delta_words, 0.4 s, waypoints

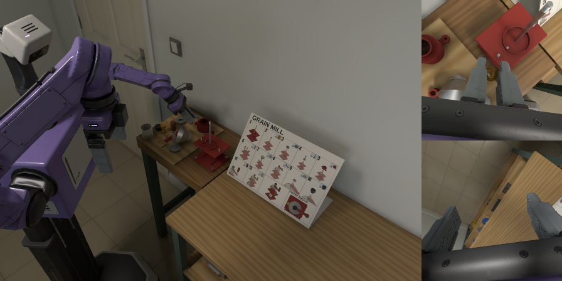R -216 484 526, 0 100 0, 7 0 100, 94. L -91 881 1164, 56 83 -1, -7 3 -100, 19. Base. Camera 1085, 0 66 75, 100 1 0

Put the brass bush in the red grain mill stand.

R right 0 tipaway 0 L right 81 up 65 near 54 tipnear 1 tipleft 4 close 9 B500500500
